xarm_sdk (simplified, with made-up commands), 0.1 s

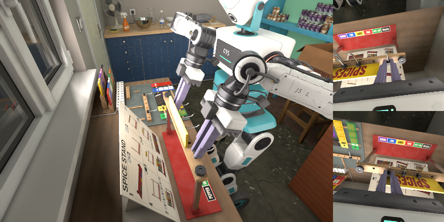R 432 157 268, 34 -2 -94, 5 100 0, 13. L 445 397 268, 35 -3 -94, 5 100 -1, 13. Base. Camera 605 701 664, -19 -78 -60, -97 26 -3
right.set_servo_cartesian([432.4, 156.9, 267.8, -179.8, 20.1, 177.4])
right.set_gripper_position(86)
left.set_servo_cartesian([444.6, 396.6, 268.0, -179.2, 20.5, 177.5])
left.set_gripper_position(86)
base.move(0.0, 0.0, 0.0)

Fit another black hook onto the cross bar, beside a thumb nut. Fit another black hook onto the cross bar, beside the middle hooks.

right.set_servo_cartesian([432.4, 156.9, 265.8, -179.8, 20.1, 177.4])
right.set_gripper_position(0)
left.set_servo_cartesian([444.8, 396.8, 267.1, -179.2, 20.5, 177.5])
left.set_gripper_position(0)
